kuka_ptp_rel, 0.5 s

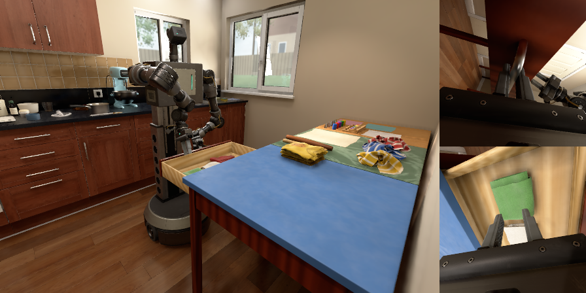R joints 92 10 -130 129 -73 -43 121, 426 -174 859, 42 -6 -91, -91 -1 -42, 33. L joints -1 24 -97 95 68 5 -72, 277 41 757, 87 -48 -10, 11 -1 99, 12. Torso joints 769. Base. Camera 1320 -784 1266, -68 65 -33, 69 73 2

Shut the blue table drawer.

R: PTP_REL {A1 5.09, A2 2.53, A3 2.13, A4 3.74, A5 -0.73, A6 4.02, A7 -0.22}
L: PTP_REL {A1 4.08, A2 0.01, A3 2.83, A4 -1.02, A5 -3.94, A6 -2.96, A7 3.31}
L: GRIP(0.0)
